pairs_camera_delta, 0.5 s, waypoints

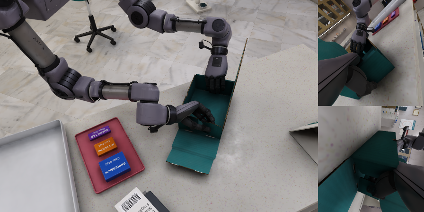R 168 73 833, 82 58 3, 45 -68 58, 0, tips 13 40 124, 21 52 124, 5 52 125, -11 51 121, -29 49 110. L 215 -67 981, 15 80 58, 40 -59 70, 4, tips 15 -33 123, 21 -51 125, 5 -52 125, -11 -53 121, -29 -54 109. Base. Camera 1487, -6 -65 -75

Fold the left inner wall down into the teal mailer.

R: position x=-2 y=+3 z=+8 rotation rx=-0.6 ry=+0.9 rz=-1.3 thumb thumb_x=+6 thumb_y=+28 thumb_z=-13 index index_x=-1 index_y=-18 index_z=-9 middle middle_x=+0 middle_y=-7 middle_z=-5 ring ring_x=+0 ring_y=-3 ring_z=-2 little little_x=+0 little_y=+0 little_z=+0 | L: position x=-4 y=+1 z=+6 rotation rx=-7.5 ry=+14.7 rz=-11.9 grip=-4 thumb thumb_x=+4 thumb_y=-29 thumb_z=-12 index index_x=-1 index_y=+17 index_z=-7 middle middle_x=+0 middle_y=+6 middle_z=-3 ring ring_x=+0 ring_y=+4 ring_z=-2 little little_x=+0 little_y=+3 little_z=-1 | base forward=+0 left=+0 turn_left=+0.0
